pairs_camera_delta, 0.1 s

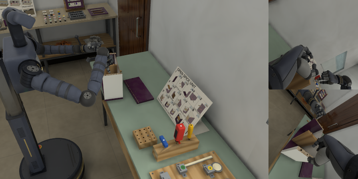R -178 -141 1686, 24 72 65, -19 -62 76, 25, tips 15 19 124, 15 75 125, 6 44 74, -10 41 66, -21 39 60. L -286 -329 1858, 48 26 -84, -86 35 -38, 11, tips 18 -29 106, 18 -66 108, 6 -43 74, -9 -40 66, -22 -40 59. Base. Camera 2086, 1 -78 -63

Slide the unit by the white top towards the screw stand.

R: position x=+6 y=+13 z=+6 rotation rx=+0.0 ry=-0.5 rz=-1.0 grip=+1 thumb thumb_x=+0 thumb_y=+0 thumb_z=+0 index index_x=+0 index_y=+0 index_z=+0 middle middle_x=+0 middle_y=+0 middle_z=+0 little little_x=+0 little_y=+0 little_z=+0 | L: position x=+0 y=+0 z=+0 grip=-1 thumb thumb_x=+0 thumb_y=+0 thumb_z=+0 index index_x=+0 index_y=+1 index_z=+0 middle middle_x=+0 middle_y=+0 middle_z=+0 ring ring_x=+0 ring_y=+0 ring_z=+0 little little_x=+0 little_y=+0 little_z=-1 | base forward=+0 left=+0 turn_left=+0.0
